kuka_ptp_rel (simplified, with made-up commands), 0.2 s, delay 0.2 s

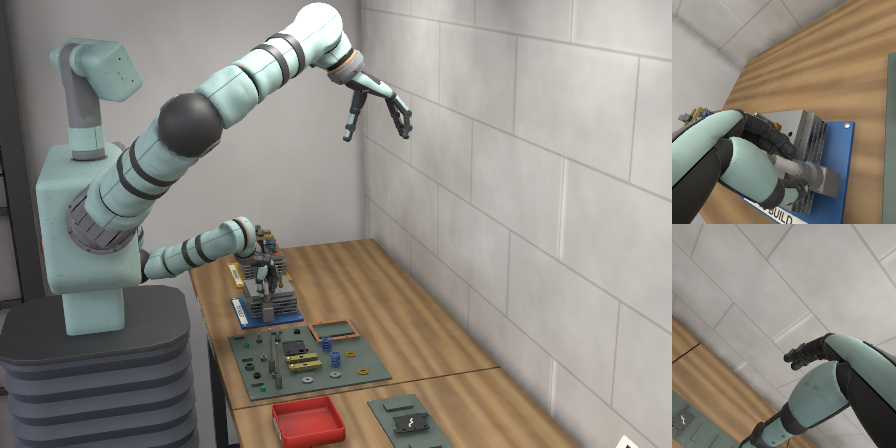R joints 130 79 -96 89 -106 95 -172, 484 -283 1465, 0 0 -100, 100 0 0, 81, tips 13 -10 103, 18 89 104, 3 90 105. L joints 2 23 -18 123 36 -132 118, 362 289 966, 0 -1 -100, -62 -78 0, 25, tips 13 -20 104, 20 -59 105, 6 -58 105. Torso joints 406. Base. Camera 85 -1639 1756, 22 93 -30, 97 -24 -3

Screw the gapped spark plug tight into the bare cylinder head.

R: PTP_REL {A1 0.04, A2 0.00, A3 0.01, A4 0.06, A5 -0.02, A6 0.04, A7 0.05}
L: PTP_REL {A1 -0.23, A2 0.23, A3 -0.27, A4 -0.12, A5 -0.32, A6 0.59, A7 0.05}
L: GRIP(19.1)
L: SET_thumb({thumb_x 0.1, thumb_y -4.0, thumb_z 0.0})
L: SET_index({index_x 0.0, index_y 3.3, index_z 0.0})
L: SET_middle({middle_x 0.0, middle_y 5.6, middle_z 0.0})
